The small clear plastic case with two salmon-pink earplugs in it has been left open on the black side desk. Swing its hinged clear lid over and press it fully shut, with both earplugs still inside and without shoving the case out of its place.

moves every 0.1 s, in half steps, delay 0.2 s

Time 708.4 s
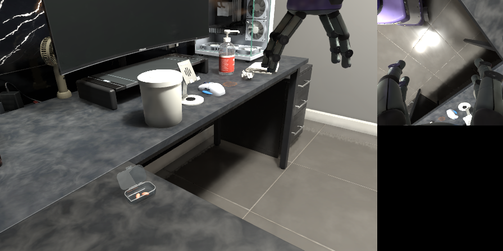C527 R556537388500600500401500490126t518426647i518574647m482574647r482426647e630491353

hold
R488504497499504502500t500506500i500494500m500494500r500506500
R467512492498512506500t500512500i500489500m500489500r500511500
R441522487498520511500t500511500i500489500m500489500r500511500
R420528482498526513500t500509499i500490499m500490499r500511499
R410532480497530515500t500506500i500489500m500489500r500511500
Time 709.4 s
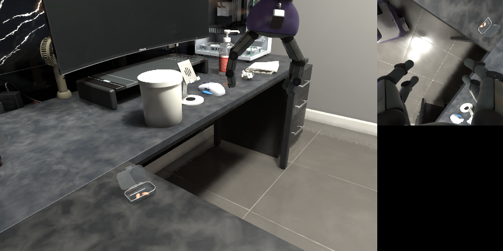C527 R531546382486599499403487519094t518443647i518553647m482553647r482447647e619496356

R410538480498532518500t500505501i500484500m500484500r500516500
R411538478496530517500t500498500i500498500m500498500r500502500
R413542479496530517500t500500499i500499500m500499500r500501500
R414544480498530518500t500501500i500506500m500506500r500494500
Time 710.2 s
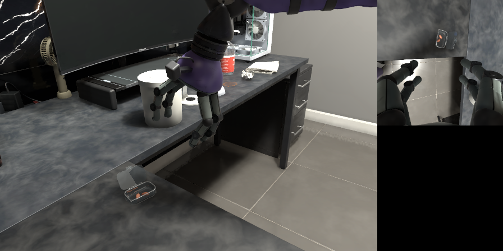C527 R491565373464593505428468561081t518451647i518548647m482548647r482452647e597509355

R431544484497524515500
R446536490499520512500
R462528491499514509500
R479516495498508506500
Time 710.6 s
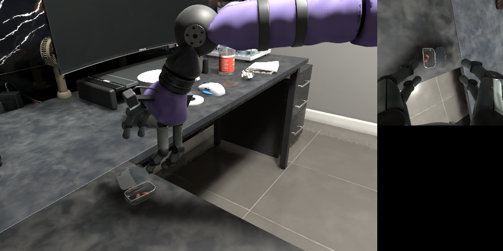C527 R474575370456589512445463575081t518452647i518548647m482548647r482452647e585520350

R492504497501504503500
R498500499
hold
hold
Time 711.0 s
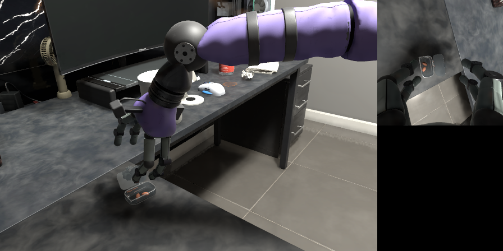C527 R470578369454588514451462578081t518452647i518548647m482548647r482452647e581524348

hold
hold
R502498501
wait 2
R500502500
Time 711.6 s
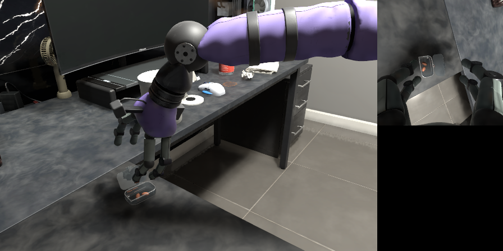C527 R470578369454588514451462578081t518452647i518548647m482548647r482452647e582524348

R498524499
R495546497
R494552498
R496544499
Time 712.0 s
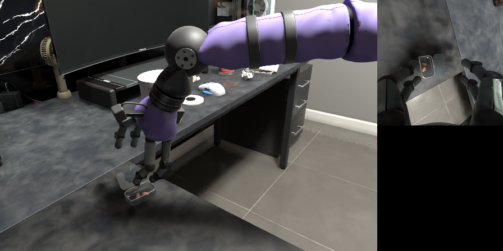C527 R470581369454588514451462578081t518452647i518548647m482548647r482452647e582524349

R496534502
R498522503
hold
R500500500
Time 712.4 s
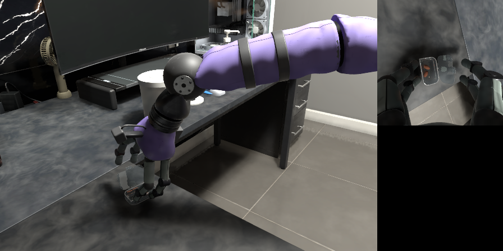C527 R469590369454588514451462578081t518452647i518548647m482548647r482452647e580526349

hold
hold
Ri500491500m500491500
Ri500483500m500483500
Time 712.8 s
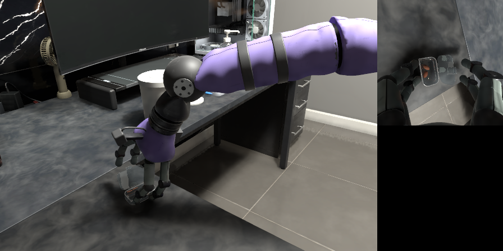C527 R469591369454588514451462578081t518452647i518548647m482548647r482452647e580526349

Ri500480499m500480499
Ri500482498m500482498
R499500497i500483498m500484498
R499500494i500485498m500485498
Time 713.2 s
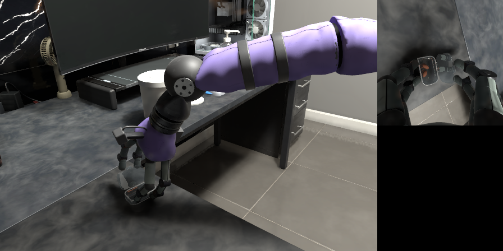C527 R469591370454588514451462578064t518452647i518532647m482532647r482452647e580526349

Ri500486498m500486498
Ri500486498m500486498
Ri500486497m500486497
R503498507i500487496m500487496
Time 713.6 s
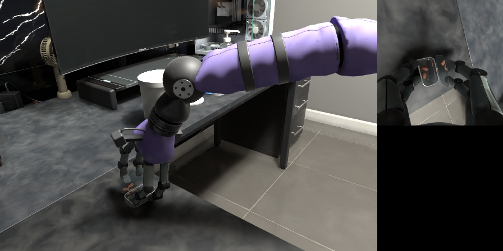C527 R469591368454588514450462578047t518452647i518514644m482515644r482451647e580527348

R502498508
hold
R500500500
hold
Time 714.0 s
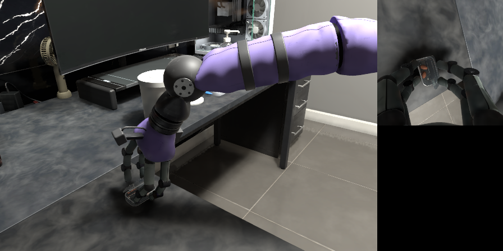C527 R469591369454588514451462578033t518452647i518501641m482501641r482451647e580526349

Rm500499500
hold
hold
hold
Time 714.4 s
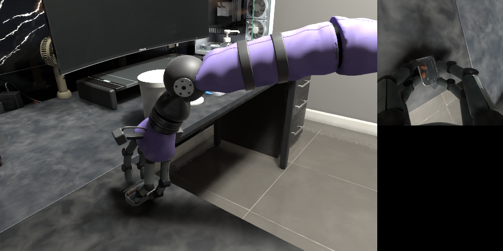C527 R469591369454588514451462578032t518452647i518500640m482500640r482451647e580527349

hold
R499504497490496490500
R499508497478492483500
R505508496481492485500
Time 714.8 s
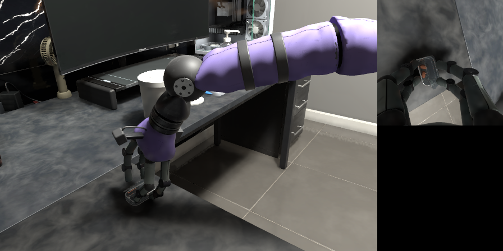C527 R469591369455588513450463578032t518452647i518500640m482499640r482451647e580527349

R510502490488494492500
R511500483493498495500
R512504486
R510506490
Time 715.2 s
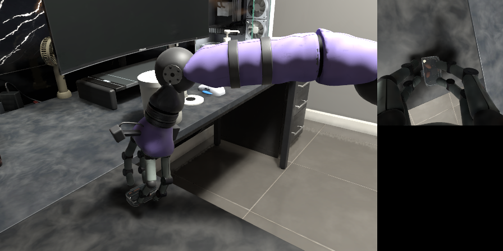C527 R470592367463593500444477579032t518452647i518500640m482499640r482451647e576535354

R505508496
hold
hold
R500500500m500499501
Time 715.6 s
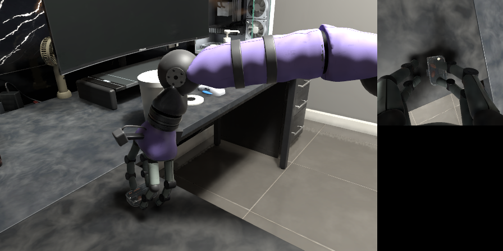C527 R472593366463593500444478580032t518452647i518500640m482500640r482451647e577532353

R500492500
R501480498m500498501
R501472498m500499500
R501480498m500500499
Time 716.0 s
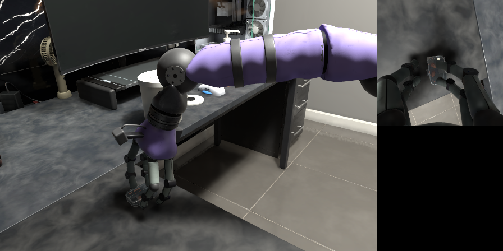C527 R472592366464593500444478580032t518452647i518500640m482499641r482451647e577532353

hold
R500498500
Rm500501500
R500496500t500510500i500520506m500521506r500510500
R504476501t500504500i500545507m500546507r500504500
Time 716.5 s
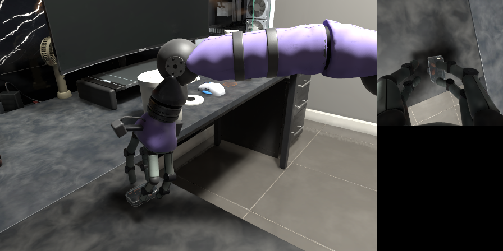C527 R472589365464593500444478580032t518452647i518500640m482499640r482451647e577532353

R510452500t500497500i500547505m500548505r500497500
R513434499t500487500i500539501m500539501r500488500
R514428500
R514430500
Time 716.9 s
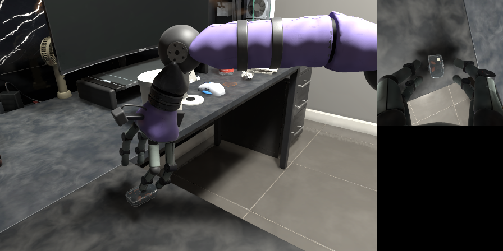C527 R474581365463593500444478580070t518454647i518540648m482540648r482454647e578530353

R513436499
R508454498
R506470499
R503484499
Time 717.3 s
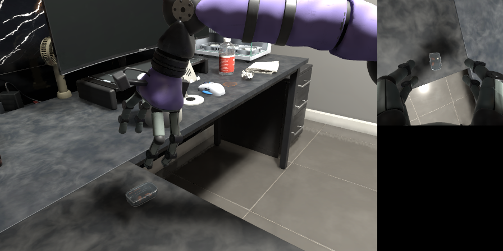C527 R476567365463593500444478580094t518445647i518555647m482554647r482445647e579529352

hold
hold
hold
hold
hold
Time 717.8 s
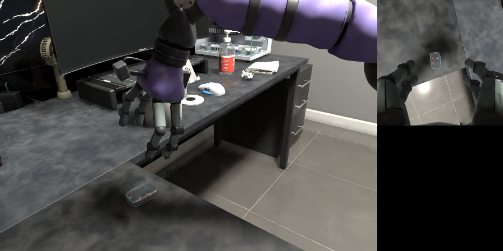C527 R477564365464593500444478580094t518445647i518555647m482555647r482445647e578530351

R499500502
hold
hold
hold
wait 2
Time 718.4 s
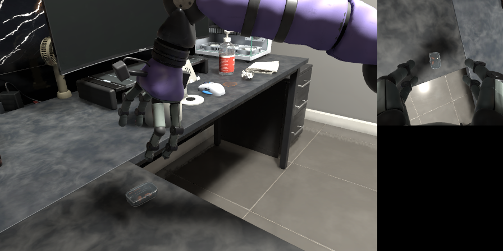C527 R477564365464593500444478580094t518445647i518555647m482555647r482445647e577531351

hold
hold
hold
hold
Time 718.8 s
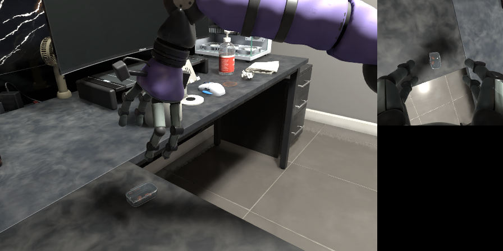C527 R477564365464593500444478580094t518445647i518555647m482555647r482445647e577531351

hold
hold
hold
hold
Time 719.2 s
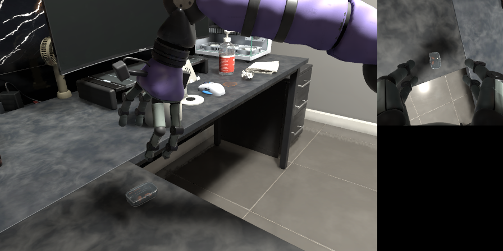C527 R477564365464593500444478580094t518445647i518555647m482555647r482445647e577531351

done
